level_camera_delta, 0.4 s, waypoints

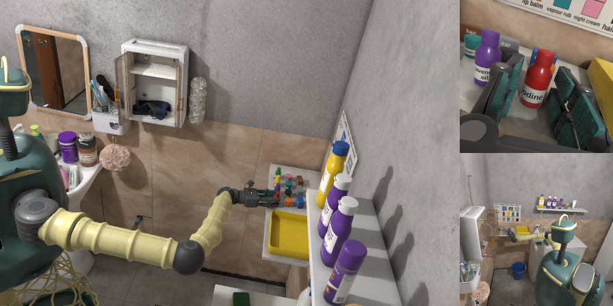R 327 1081 1284, 99 5 11, 11 1 -99, 41. Base. Camera 2110, 6 55 83, 99 -11 0

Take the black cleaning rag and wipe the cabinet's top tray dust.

R447475494499496501522 B500500500
